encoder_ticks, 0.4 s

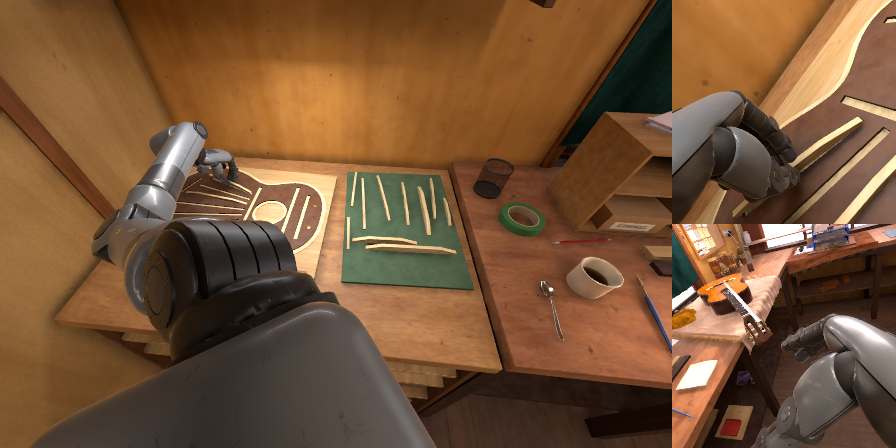R joints -40 60 64 118 -84 63 -129, 416 -426 1244, 47 60 -65, 77 -64 -3, 96, tips 17 -13 122, 29 106 123, 6 107 125, -18 107 121. L joints -37 51 57 63 81 -56 -43, 98 849 910, 2 7 -100, -85 -52 -5, 2, tips 17 -38 124, 24 -57 124, 6 -56 125, -13 -42 57. Torso joints 724. Base. Head 62 48. Camera 86 70 1476, 31 59 -75, 89 -46 0
1592,2735,2775,3395,1087,2761,580,96,17,-13,122,29,106,123,6,107,125,-18,107,121,1626,2624,2692,2763,2975,1409,1562,2,17,-38,124,24,-57,124,6,-56,125,-13,-42,57,724,0,0,2048,2759,2597

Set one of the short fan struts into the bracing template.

1592,2735,2775,3395,1087,2761,580,96,17,-13,122,29,106,124,6,107,125,-18,107,121,1629,2619,2685,2765,2964,1422,1578,0,18,-51,119,23,-50,122,6,-50,122,-13,-41,58,724,0,0,2048,2759,2597
